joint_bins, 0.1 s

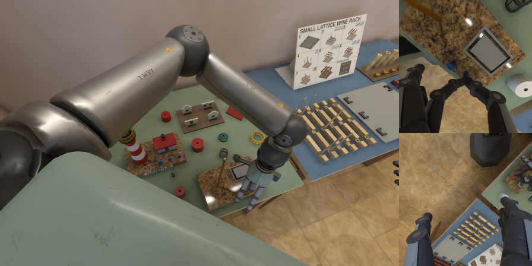R joints -17 129 22 122 -68 31 52, 426 -369 1165, 0 0 -100, 0 100 0, 126, tips 0 -75 145, 23 74 147, 0 74 147, -23 74 147. L joints 87 0 -113 98 -66 -2 0, 381 -56 877, -8 -1 -100, 99 -11 -7, 0, tips 0 7 144, 23 -82 143, 0 -5 146, -23 -87 141. Torso joints 816. Base. Head 26 57. Camera 119 27 1529, 48 24 -84, 43 -90 0

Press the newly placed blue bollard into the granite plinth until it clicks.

128 128 128 128 128 128 128 255 128 128 128 128 128 128 128 128 128 128 128 128 128 128 128 128 128 128 128 0 128 128 128 128 128 128 128 128 128 128 128 128 128 128 128 128 128 128
